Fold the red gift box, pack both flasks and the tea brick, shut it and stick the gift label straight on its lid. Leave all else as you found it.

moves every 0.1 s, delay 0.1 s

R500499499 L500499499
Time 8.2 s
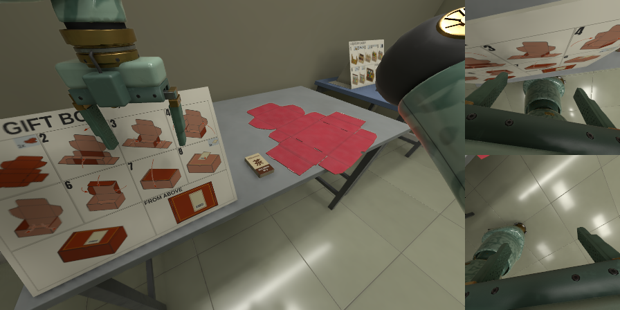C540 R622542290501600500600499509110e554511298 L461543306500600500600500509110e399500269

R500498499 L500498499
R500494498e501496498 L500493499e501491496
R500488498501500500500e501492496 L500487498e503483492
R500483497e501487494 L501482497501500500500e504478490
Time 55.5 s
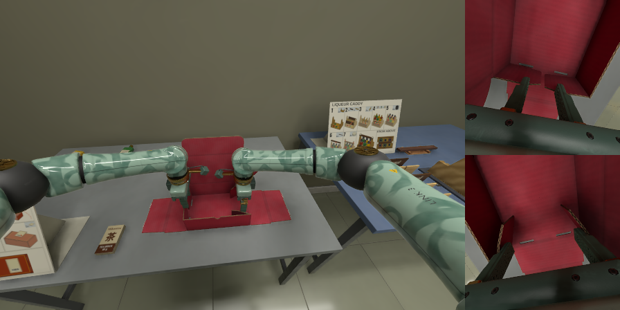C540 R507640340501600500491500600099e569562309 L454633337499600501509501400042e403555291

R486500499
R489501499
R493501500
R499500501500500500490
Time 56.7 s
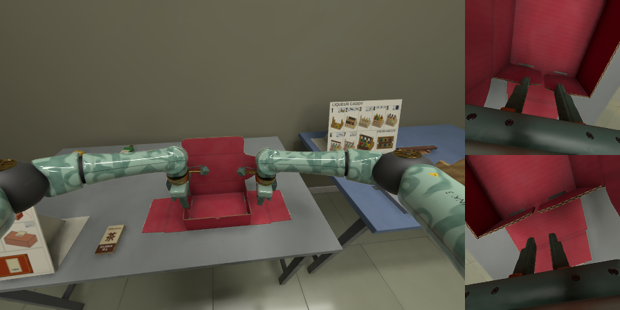C540 R529640339499600500513500599011e586561305 L454633337499600501509501400042e403555291

R546503504499545500500e530493486
R547504508499545500500e526495486
R545506511499545500500e521497488
R541511512499545500500e516501490
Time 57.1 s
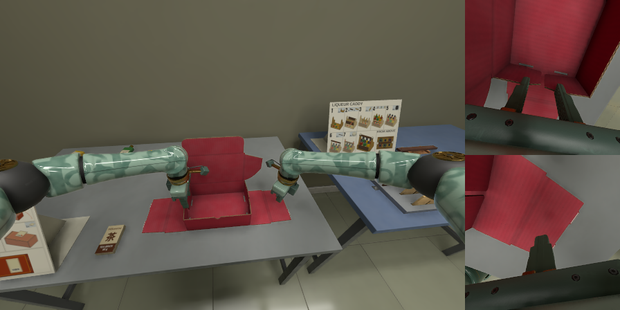C540 R546641340500600500566500575000e599557300 L454633337499600501509501400042e403555291

R531521511500545500500e507506494
R520528507500542500500
R509525503500525500500
R502517501500508500500
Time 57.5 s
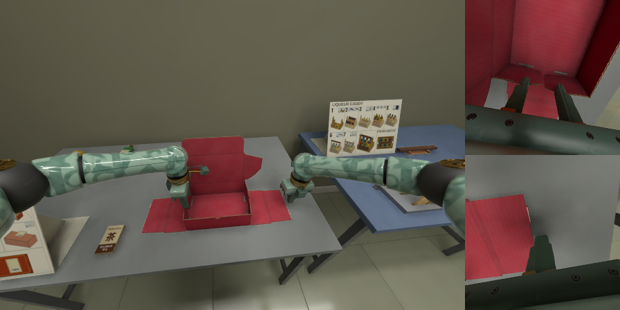C540 R561650344500600500599500512000e602560297 L454633337499600501509501400042e403555291

R500509501
hold
hold
R496502501 L500509499
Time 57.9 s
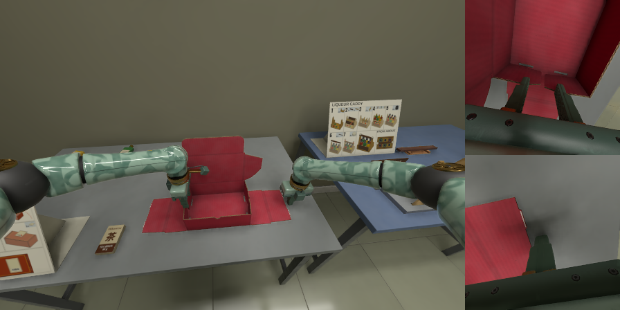C540 R561653345500600500600500509000e601562297 L455633337500600501509501400042e403555292

R491501501
R487501501
R488500501
R493497501
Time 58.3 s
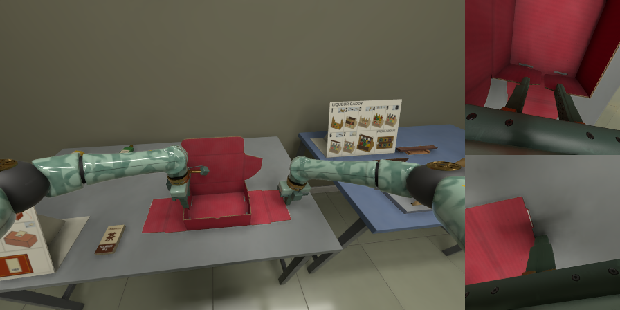C540 R559653345500600500600500509000e600562298 L454633337499600501509501400042e403555292

R494494501
R494489501
R493484500500500502500 L499509500
R490480500500500505500
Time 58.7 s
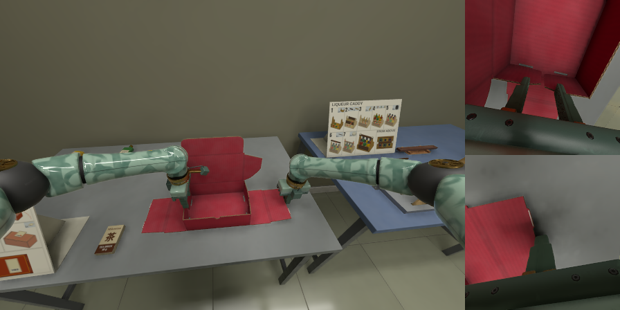C540 R558650345501600500600499509000e600561298 L454633337499600501509501400042e402555291

R488479500499499509500
R487481500499499514500
R485483500499499518500 L499509499
R483486499498499519500
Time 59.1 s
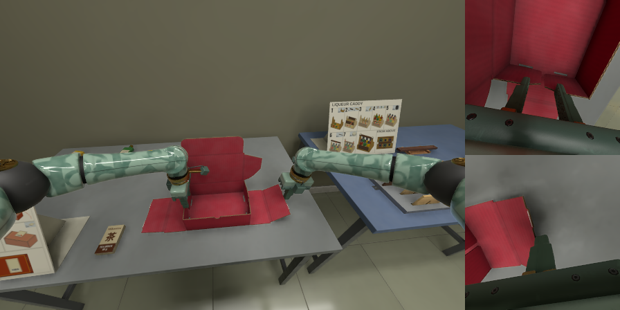C540 R554642344486599499599514509000e604558296 L454633337499600501509501400042e403555292

R480490499498499519500
R476498498498500519500
R474504498498500519500
R476504499499499519500
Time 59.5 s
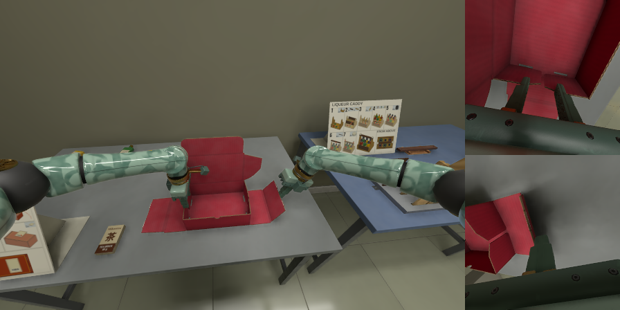C540 R546639343459591496591541508000e608561292 L455633337500600501509501400042e403555292

R480504499499500519500
R485502499499500518500
R490500499499500516537
R488498499499500514500
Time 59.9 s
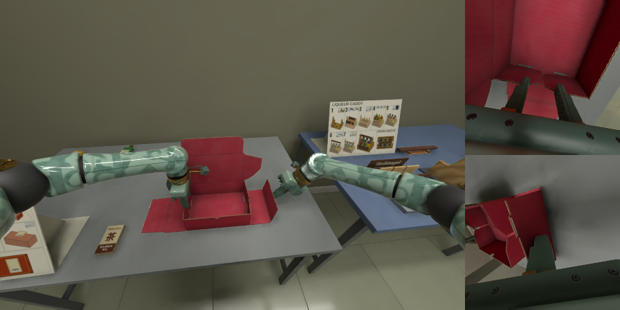C540 R539640343438579494578562507000e607569289 L455633337499600501509501400042e403555291

R484498499499500512540e495509500
R480497499499499507523
R478495498500499502519
R477494498500500498500
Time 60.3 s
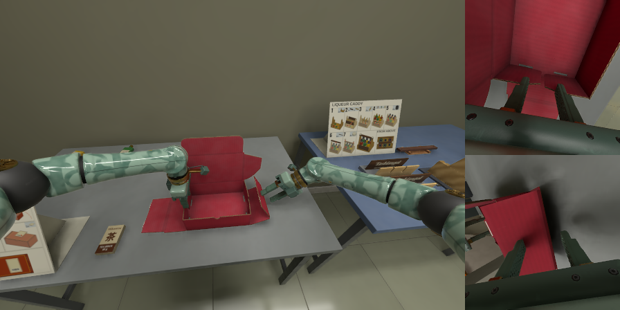C540 R533639343426567493567574506059e606573289 L454633337499600501509501400044e403555292

R476494498500500496497
R475495498500500493500
R474495498501500491492
R474495498501499490500
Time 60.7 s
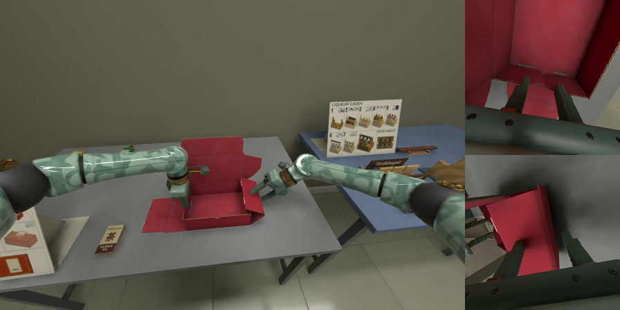C540 R521636341431572494572569506055e603571292 L455633337499600501509501400042e403555292

R476496498501499489500
R478499498501500487500
R481501499501500486500
R489501500501500491500
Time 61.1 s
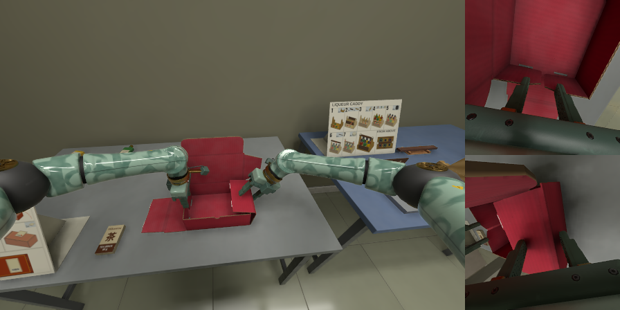C540 R511634340445583495583555508055e595564300 L455633337499600501509501400042e403555292

hold
R500501501500500499500
hold
hold
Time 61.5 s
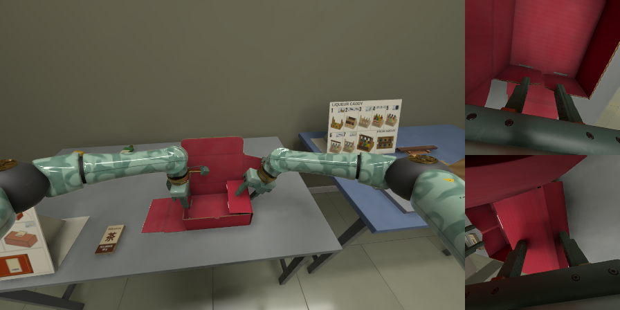C540 R510634340450586496586550508055e591562302 L454633337499600501509501400042e403555292

R499504500501500486497e482482512
R498507499502500472500
R497509500504500468500
R499513502507501471491
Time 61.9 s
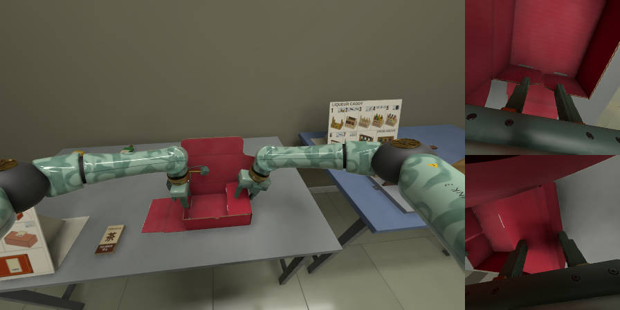C540 R509636340474597498596526509052e583555307 L455633337500600501509501400042e403555291

R502518505510501480500
R502522506511501491493
R502522506511501498500
R502521506511500500494
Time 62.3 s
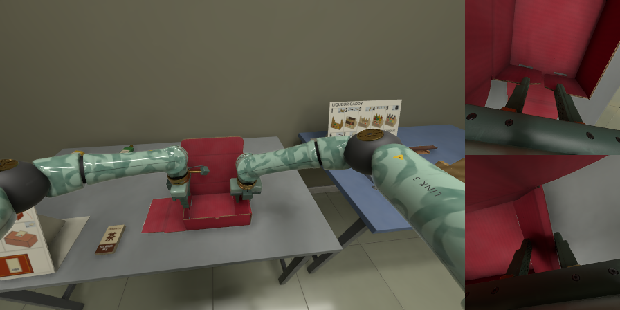C540 R510642342498599511600501509038e569552311 L455633337500600501509501400042e403555292

R504513506511500501500
R504507506511500501490
R506502506510500501500
R507502506508500500490
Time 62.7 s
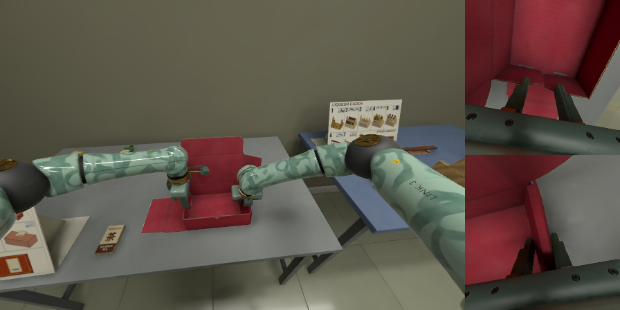C540 R512648344497596529600501509027e570555311 L455633337500600501509501400042e403555292

R507502505504500499490
R506503503501501499490
R505504503500501498490
R505505502500500498490
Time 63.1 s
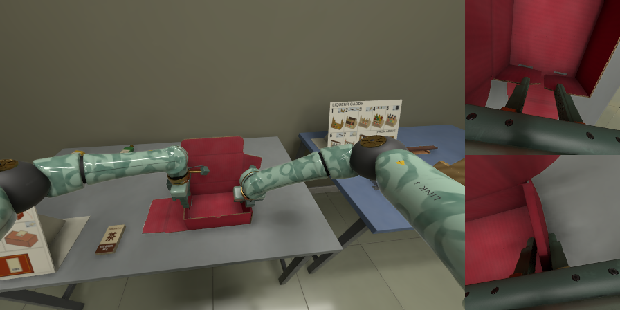C540 R513647345495594534600502510020e573555310 L455633337500600501509501400042e403555292

R505508502500500498490
R505511502500501497490
R506514502
R506516502
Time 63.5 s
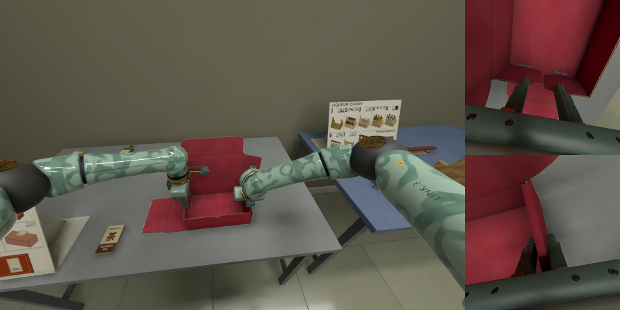C540 R513648345495594534600502510018e573555311 L455633337500600501509501400042e403555292

R506517502
R506517502499500498500e495506500
R506518502
R506518502
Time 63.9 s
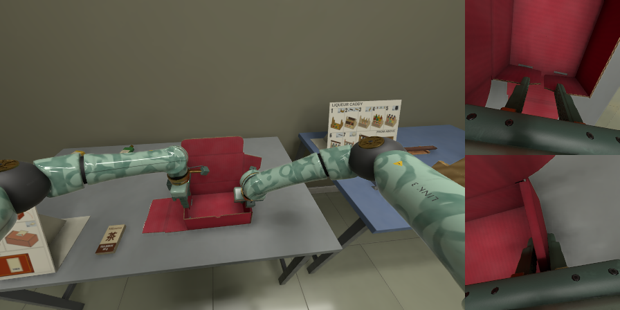C540 R513649346495594535599502510018e572555311 L455633337500600501509501400042e403555292

R505518501
R505517501
R505517501
R505517501499501498493
hold
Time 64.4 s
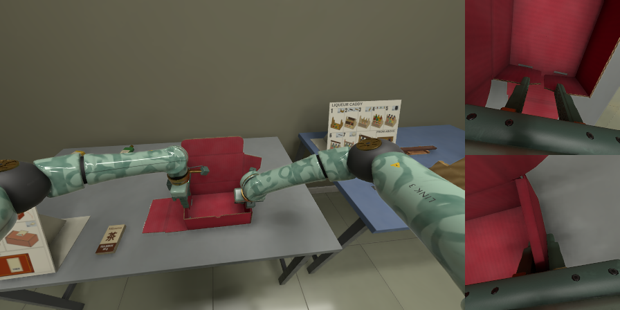C540 R513650346495594535599502510015e572557311 L455633337500600501509501400042e403555292

hold
R505514501
R505512501
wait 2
R505514501
R505516501
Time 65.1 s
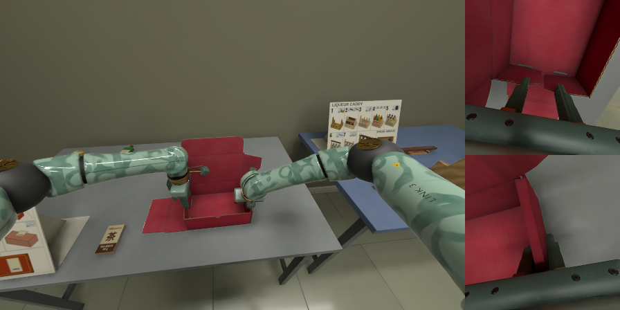C540 R513650346495594534599502510015e572556310 L455633337500600501509501400042e403555292

R505518501
R505519501
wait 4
R505515501
R505512501
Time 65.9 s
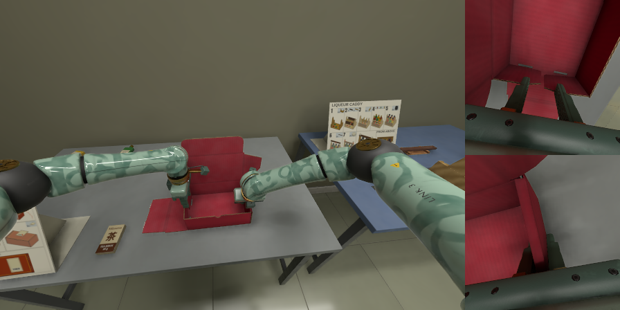C540 R513651346495594534599502510015e572557311 L455633337500600501509501400042e403555292

R505511501
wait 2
R505507501
R505503501
R505502501
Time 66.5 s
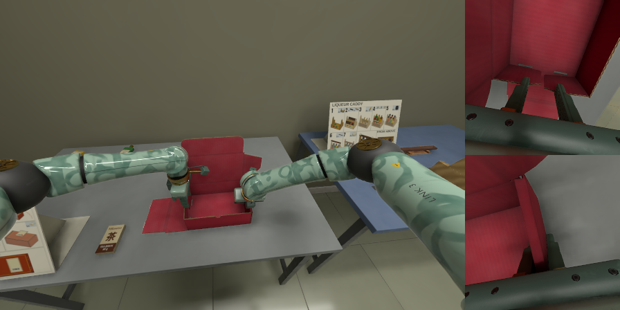C540 R513650345495594534600501510015e572556310 L455633337500600501509501400042e403555292

R504503501501500499493
R503504502501500500493
R503506502501500500496
R503508501
